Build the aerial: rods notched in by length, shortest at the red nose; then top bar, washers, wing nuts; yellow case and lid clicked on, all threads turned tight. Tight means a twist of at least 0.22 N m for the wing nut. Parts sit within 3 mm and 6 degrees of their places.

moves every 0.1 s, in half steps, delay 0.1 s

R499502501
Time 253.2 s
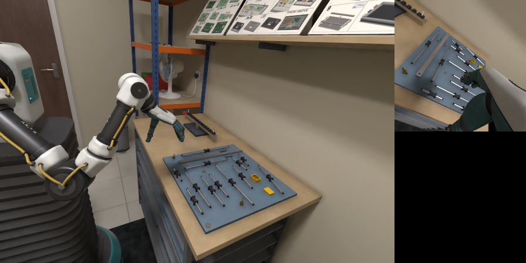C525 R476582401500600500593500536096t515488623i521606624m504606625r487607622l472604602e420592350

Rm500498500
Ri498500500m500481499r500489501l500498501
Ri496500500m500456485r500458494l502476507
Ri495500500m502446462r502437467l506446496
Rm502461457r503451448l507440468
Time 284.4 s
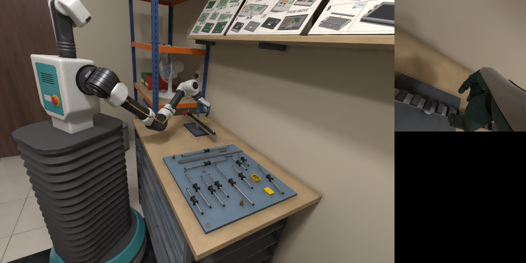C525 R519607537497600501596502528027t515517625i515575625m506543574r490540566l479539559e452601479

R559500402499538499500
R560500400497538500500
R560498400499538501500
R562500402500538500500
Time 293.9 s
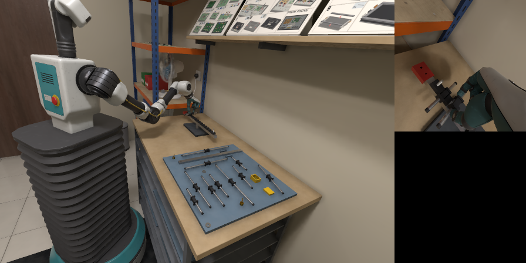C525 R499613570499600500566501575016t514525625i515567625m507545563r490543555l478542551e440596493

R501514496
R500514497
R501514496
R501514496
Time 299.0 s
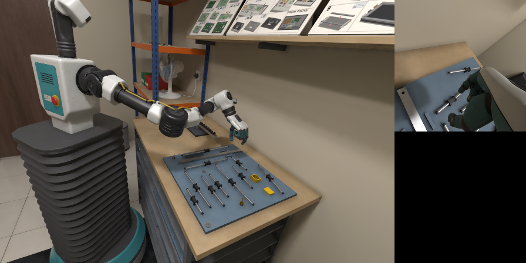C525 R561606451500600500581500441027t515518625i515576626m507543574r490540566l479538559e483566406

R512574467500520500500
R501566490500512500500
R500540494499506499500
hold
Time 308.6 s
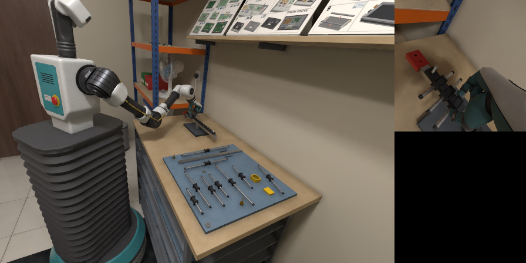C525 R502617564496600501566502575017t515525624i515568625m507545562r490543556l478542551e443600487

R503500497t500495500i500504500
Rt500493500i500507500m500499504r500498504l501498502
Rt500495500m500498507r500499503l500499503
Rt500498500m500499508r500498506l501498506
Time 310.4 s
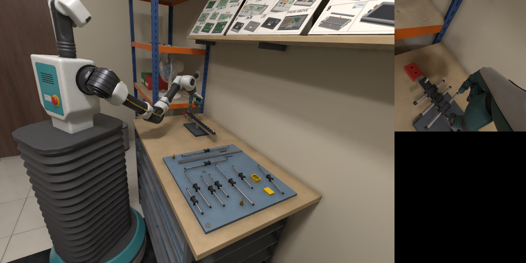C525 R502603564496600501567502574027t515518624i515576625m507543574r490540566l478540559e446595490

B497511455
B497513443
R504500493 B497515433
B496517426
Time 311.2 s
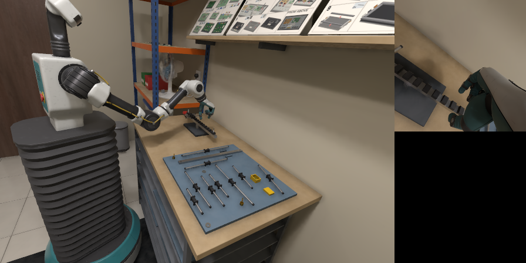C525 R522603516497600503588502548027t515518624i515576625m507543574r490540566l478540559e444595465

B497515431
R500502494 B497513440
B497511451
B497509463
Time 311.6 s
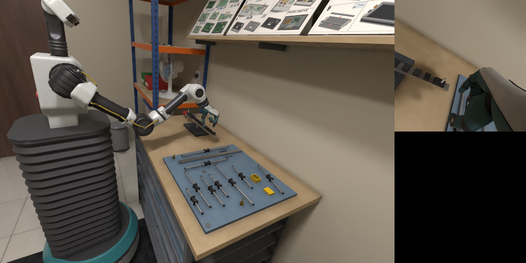C525 R525603485497600503595502530027t515518624i515576625m507543574r490540566l478540559e439595451

B498505477
hold
hold
hold
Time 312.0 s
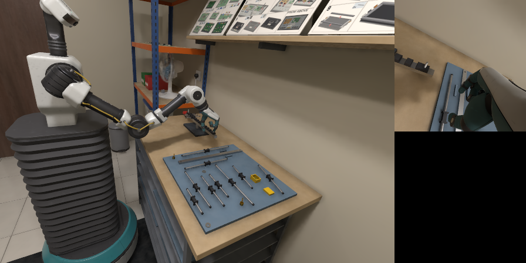C525 R524603473498600503597502522027t515518624i515576625m507543574r490540566l478540559e436595445

hold
R497500494
R495504479500504500500
R491508456500510500500
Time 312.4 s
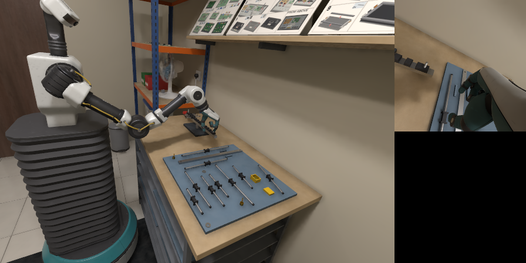C525 R525603473498600503597502522027t515518624i515576625m507543574r490540566l478540559e436595446

R488514425500520500500
R484516400500528500500
R482520387500532500500
R479520382497536500500
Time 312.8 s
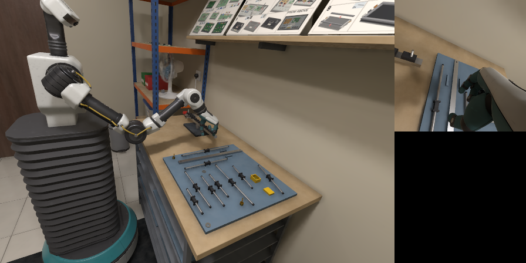C525 R522605461498600503599501510027t515518624i515576625m507543574r490540566l478540559e435600437

R480520383497536500500
R479520382499536501500
R480520380499534501500
R480520380499534501500
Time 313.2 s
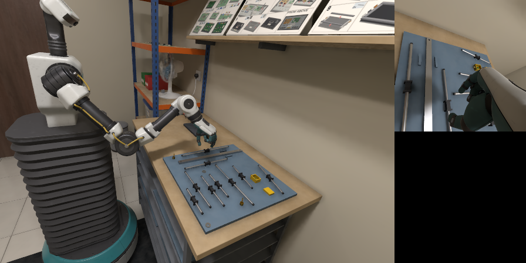C525 R518608438499600503599501486027t515518624i515576625m507543574r490540566l478540559e431605419

R482520382499536499500
R480522380499536499500
R479522382497534500500
R479520382499534501500
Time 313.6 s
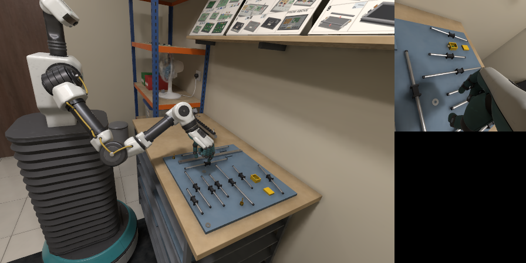C525 R515612415500600502592501462027t515518624i515576625m507543574r490540566l478540559e426605397

R480520380500536500500
R480520380499536499500
R479524385497534500500
R480524399499530501500
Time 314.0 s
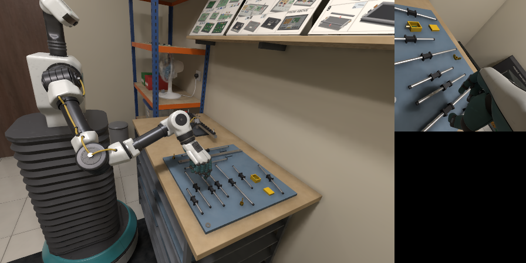C525 R511616391500600501580500440027t515518624i515576625m507543574r490540566l478540559e419596375

R485526426500520500500
R490524455500510500500
R492518479500504500500
hold
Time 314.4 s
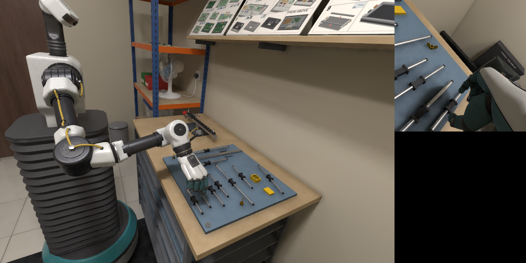C525 R508620376500600500570500429027t515518624i515576625m507543574r490540566l478540559e415586363

hold
hold
R498520493
R500536492
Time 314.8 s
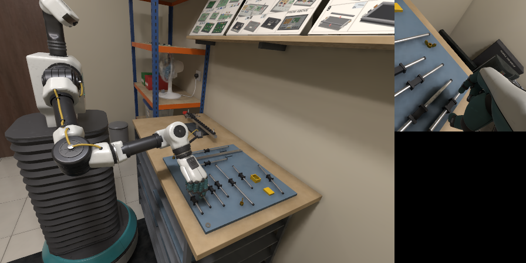C525 R508621376500600500570500428027t515518624i515576625m507543574r490540566l478540559e414585362

R498542493
R497532497
R496520496
hold
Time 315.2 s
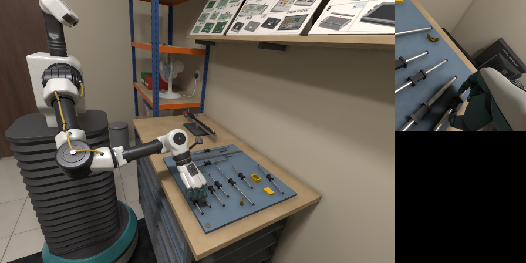C525 R508628376500600500570500429027t515518624i515576625m507543574r490540566l478540559e413590365

hold
R498502496
hold
hold
Rt500505500i500495500
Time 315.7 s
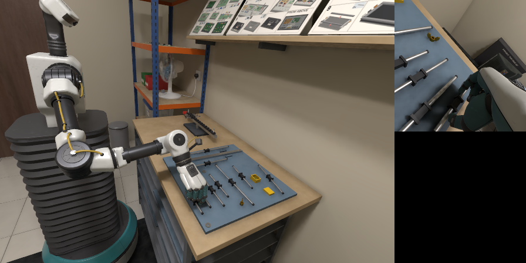C525 R508628375500600500570500429027t515518624i515576625m507543574r490540566l478540559e413591366

hold
R498504496i500495500
Rt500503500i500495500
Rt500503500i500495500
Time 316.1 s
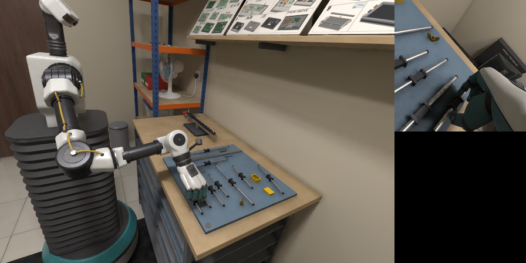C525 R508628375500600500570500429020t515522624i515571625m507543574r490540566l478540559e413591366

Rt500503500i500495500
Rt500501500i500499500
Rt501503500i501495499
Rt501508499i501491498m500500497r500500497l501500498
Rt501511498i502488497
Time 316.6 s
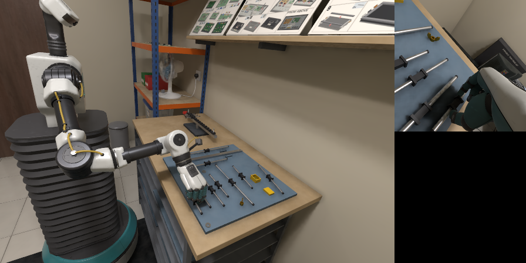C525 R508628375500600500570500429017t515523624i515568626m507543574r490540566l478540559e413591366

Rm500500497r500500497l501500497
Rt501513497i502488497m500500497r500500497
Ri501488497m500500497r500500497l500500498
R494504495t501512497m500500497r500500497l500500498
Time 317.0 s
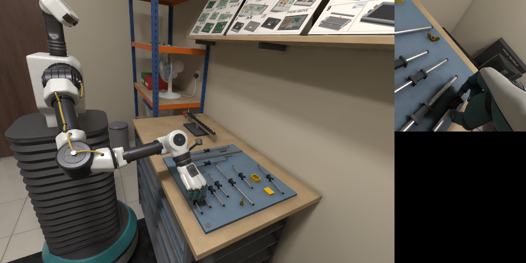C525 R508628375500600500570500429015t515525624i516566625m507543570r490540562l479540556e413591366

hold
Rm500500497r500501497l500501498
hold
Rm500500497r500501498l500501498
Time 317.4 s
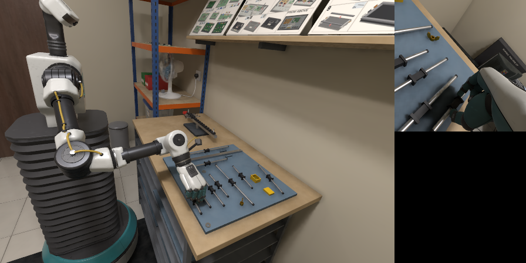C525 R508629375500600500570500428015t515525624i515567625m507544567r490540559l479540554e413591365

hold
R498498496m500501498r500501498l500501498
R497490497
R499476507500498500500
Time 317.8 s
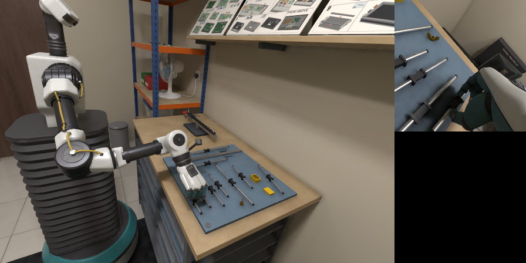C525 R508628375500600500570500428015t515525624i515567625m507544563r490542556l478542551e413591365

R498466523500494500500r499502500
R502458548500486500500
R504454572500478500500
R506454590500472500500
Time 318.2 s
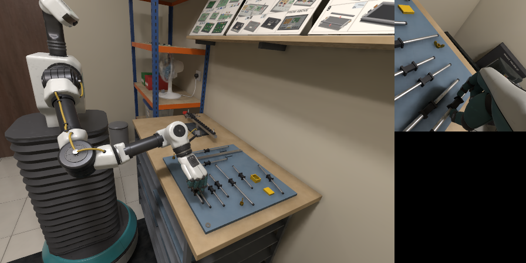C525 R508621383500600500574500433016t515525624i515567625m507545563r490543556l478542551e415591366

R506458599500470500500
R506460602500470500500
R506458602500470500500
R506460596500470500500
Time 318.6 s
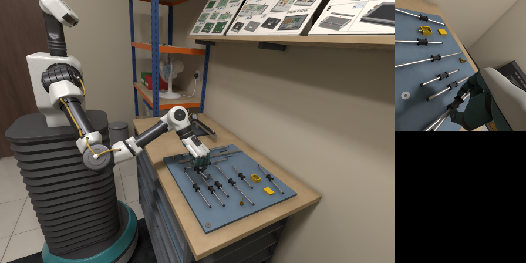C525 R510612403500600499587500450016t515525624i515567625m507545563r490543556l478542551e421601383

R506464590501472501500
R505470576503476500500
R505478554501484499500
R501488528500490500500
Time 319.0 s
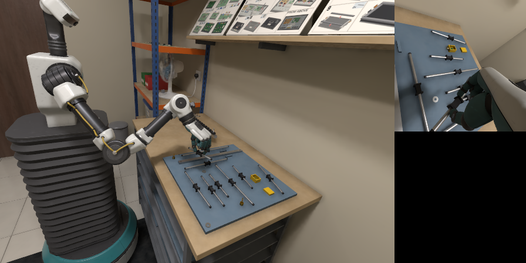C525 R512604422500600500594500467016t515525624i515567625m507545563r490543556l478542551e428605403

hold
R499502499
hold
hold
hold
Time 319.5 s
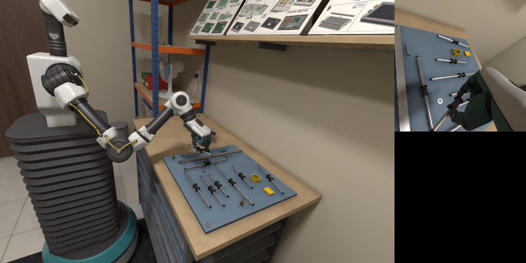C525 R512603424500600500595500469016t515525624i515567625m507545563r490543556l478542551e429605408

hold
R500502494
R501502493
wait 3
B500500504
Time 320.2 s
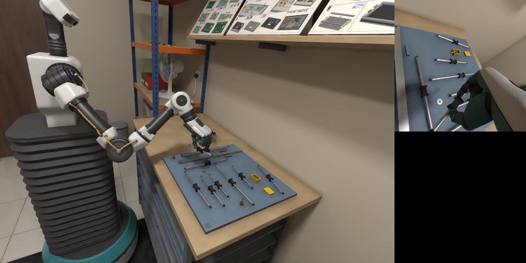C525 R512603424500600500595500469016t515525624i515567625m507545563r490543556l478542551e430605408

B501501519
B501501537
B501502552
B501502557
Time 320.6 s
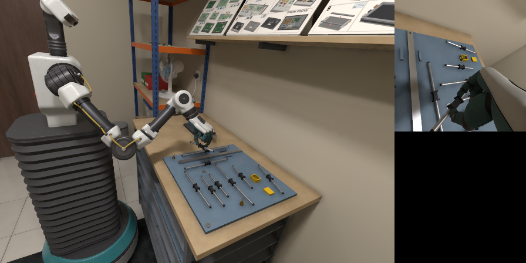C525 R515603436500600500597500476016t515525624i515567625m507545563r490543556l478542551e432605412

B502502552
B501501537
B500500518
hold
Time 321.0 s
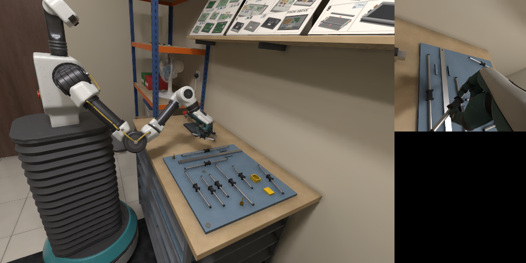C525 R516603459500600499599500489016t515525624i515567625m507545563r490543556l478542551e438605426

hold
hold
hold
hold
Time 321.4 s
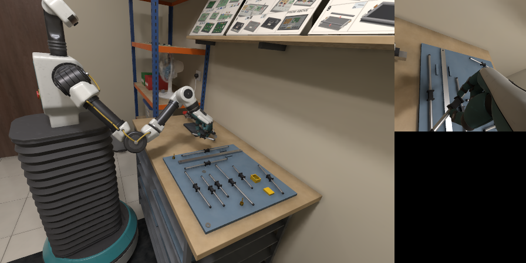C525 R516603458500600500599500489016t515525624i515567625m507545563r490543556l478542551e439605426

hold
hold
R498502514500496500500
R494504538500490500500
R490506570500480500500
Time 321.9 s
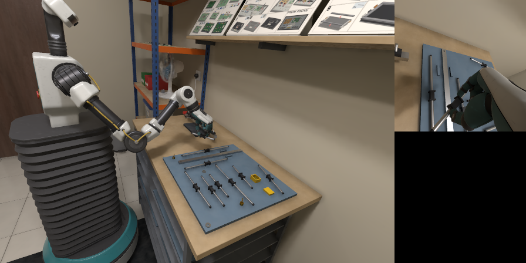C525 R516603461500600500600500490016t515525624i515567625m507545563r490543556l478542551e438605427

R488508590500474500500
R487510605500470500500
R487510611501468499500
R487510614501466499500
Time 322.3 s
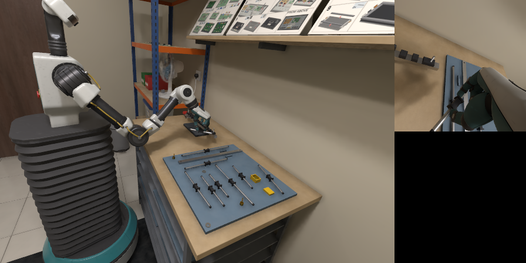C525 R514604480499600499600501509016t515525624i515567625m507545563r490543556l478542551e436606444

R485510612501466499500
R485510612501466501500
R485510612501468501500
R485508612501468499500
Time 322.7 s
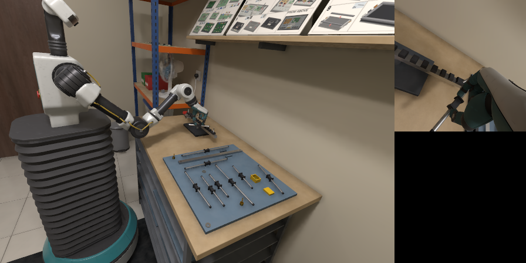C525 R511606503499600499595501532016t515525624i515567625m507545563r490543556l478542551e431603461

R485508612501466499500
R485508612503466500500
R485508612503468500500
R485510609501468499500
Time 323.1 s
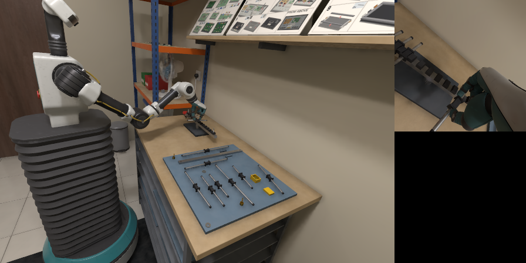C525 R509607527499600499585501553016t515525624i515567625m507545563r490543556l478542551e429596475

R485510609501468499500
R487512605503468500500
R488514595503472500500
R491516565501480499500
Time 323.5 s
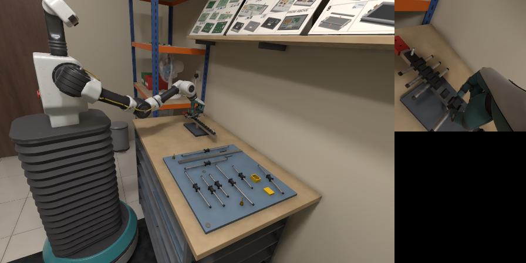C525 R506609550500600499571501571016t515525624i515567625m507545563r490543556l478542551e428585485

R494518536501490499500
R496512510
hold
hold
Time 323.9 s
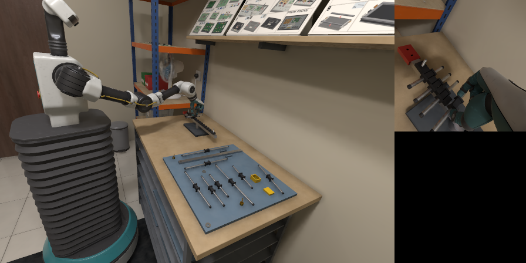C525 R505612558500600499566500576016t515525624i515567625m507545563r490543556l478542551e429578489

R498502493501500501500
hold
hold
hold
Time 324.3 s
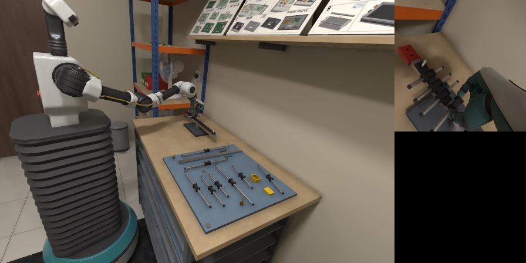C525 R505612558500600500565500576016t515525624i515567625m507545563r490543556l478542551e429578488

R498502496500502500500
R497504497499504501500
R497508497
R497510494499502501500
R497512494
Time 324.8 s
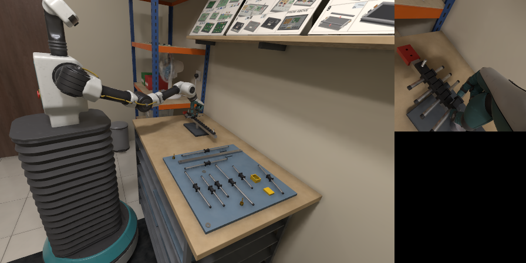C525 R505613558499600499567501574016t515525624i515567625m507545563r490543556l478542551e429577489

R497512494
R497512494
R497512494
R498512493
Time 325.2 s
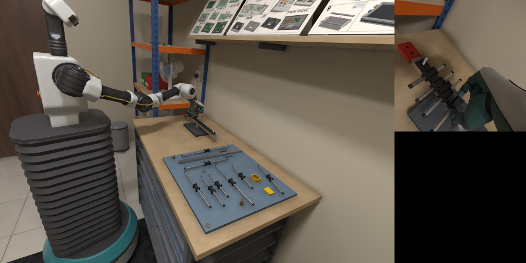C525 R505616558499600499567502574016t515525624i515567625m507545563r490543556l478542551e429578489

R498510493
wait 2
R497502494
hold
Rt500510498i501489497
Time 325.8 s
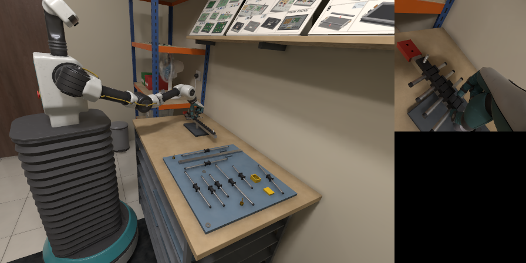C525 R505617558499600499567502574016t515525624i515567625m507545563r490543556l478542551e429578489

Rt500504499i501496499
R497500494t500499500i500501500
Rt500497500i500503500
Rt500496500i500505500
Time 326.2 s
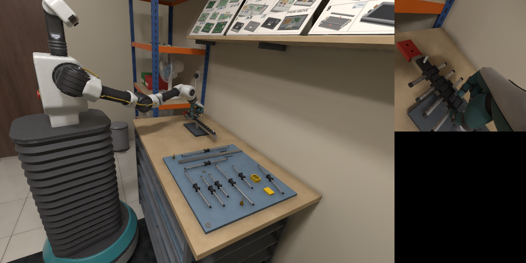C525 R505617558499600499567502574018t515524624i515568626m507545563r490543556l478542551e429578489

Rt500493500i500509500m500499504r500498503l500499503
Ri500506500m500498507r500499503
Rt500498500m500498507r500498506l501498506
Rm499500506r500500504l500499503
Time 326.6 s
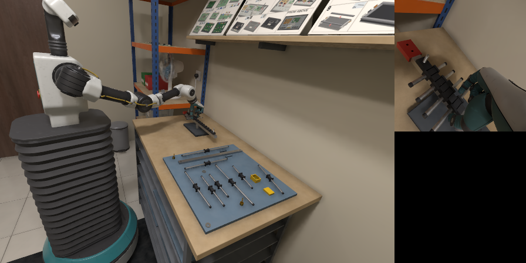C525 R505617558499600499567502574027t515517624i515576625m507543568r490542559l478541554e429578489

Rm499501504r500500503l500500503
R496496496m500501503r500500502l500500502
Rr500500502
Rl501500501
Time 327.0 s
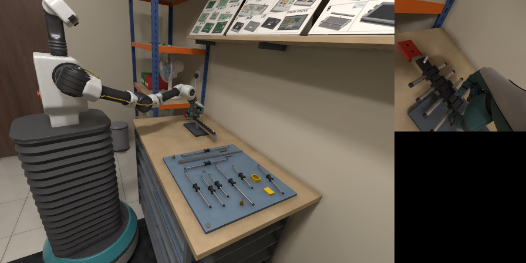C525 R505617558499600499567502574027t515518624i515576625m506543573r490541564l478540558e429578489

Rr500499501l501500501
Rr500499501
hold
R497494492r500499501l500499501
R497482489500502500500
R501472476500506500500
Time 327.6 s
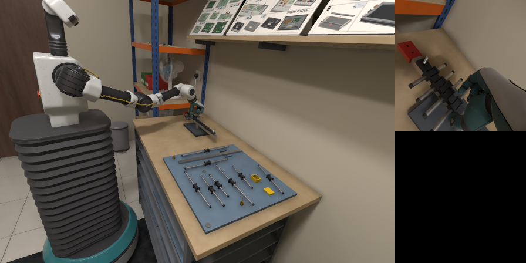C525 R505616558499600499567502574027t515518624i515576625m507543574r490540566l479539559e429578489

R508466447500514500500
R514472415501522501500
R516482395501528501500
R517494388500530500500
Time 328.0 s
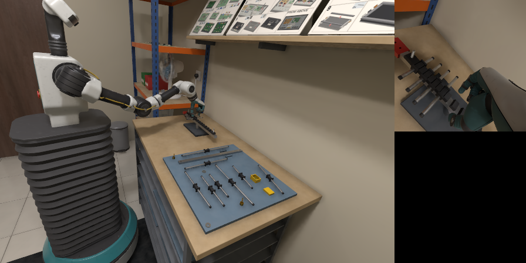C525 R507610547499600500575501566027t515518624i515576625m507543574r490540566l478539560e429583486

R519500386500532500500
R520502385500532500500
R522502386499532501500
R522500386499532501500
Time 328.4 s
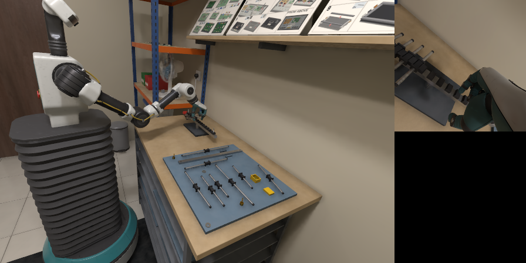C525 R511609525499600500588500548027t515518624i515576625m507543574r490540566l478539560e429595476

R522500386499532501500
R519502386500532500500
R519502386500532500500
R519502386500532500500
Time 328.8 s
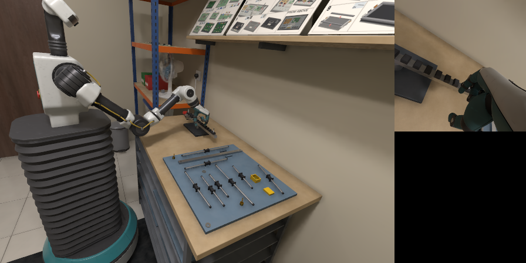C525 R515609503499600500596501528027t515518624i515576625m507543574r490540566l478539560e432601463

R520500385499532501500
R519502386499532501500
R520500388499530499500
R520502388499530499500
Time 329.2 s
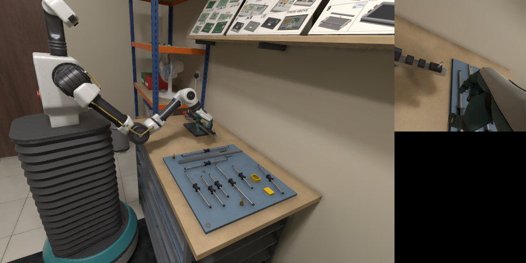C525 R518609480499600500600501505027t515518624i515576625m507543574r490540566l478539560e435605448

R520500385500532500500
R519502386500532500500
R519502386500532500500
R520502388500532500500
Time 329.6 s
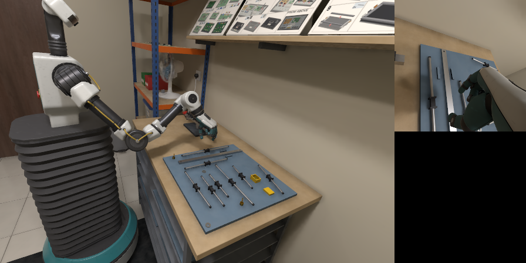C525 R522609458500600500599500484027t515518624i515576625m507543574r490540566l478539560e439605430

R520500388500532500500
R519502386500532500500
R519502386500532500500
R519502386500532500500
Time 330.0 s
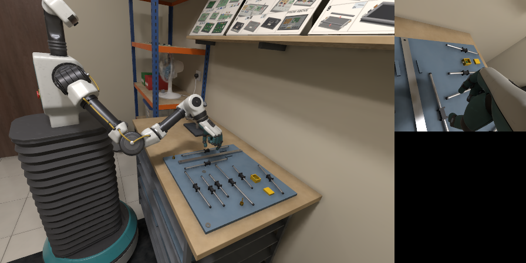C525 R526608436500600500592500462027t515518624i515576625m507543574r490540566l478539560e441600411

R519502386500530500500
R519506386500530500500
R519512386499532499500
R515528399499530499500
